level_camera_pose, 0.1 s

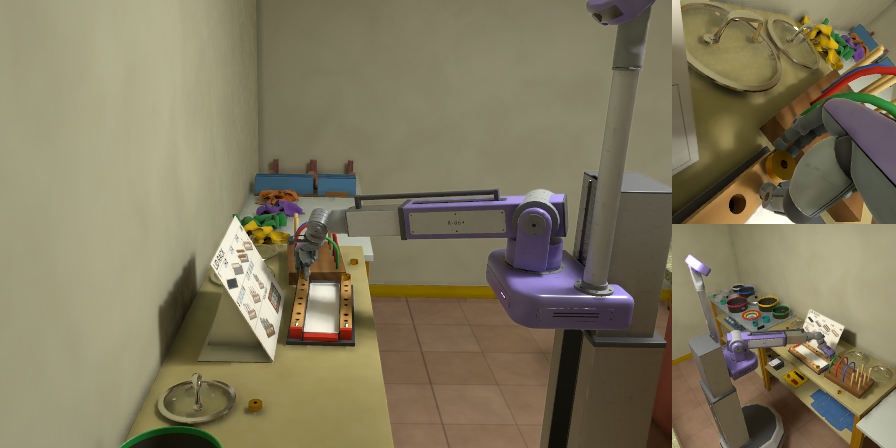R -88 756 1914, 2 100 -1, -36 1 93, 38, tips 16 21 122, 24 74 123, 6 75 123, -8 28 73, -18 31 64. Base. Camera 1659, 1 29 96, 100 -2 0
R478689729502600499464501593038t500500500i500500500m500500500r500500500l500500500 B500500500

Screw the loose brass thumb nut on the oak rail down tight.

R478689729501600500424501565038m500501500r499501502l500500505
